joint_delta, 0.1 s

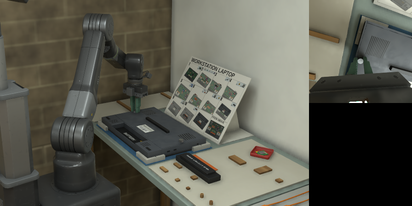R joints -40 51 66 0 63 -154, 563 343 52, 0 0 -100, 26 -97 0, 16. Torso joints 480. Base. Camera -621 -1328 827, 58 74 -34, 79 -61 1

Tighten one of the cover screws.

R500500501499500688484 B500500500
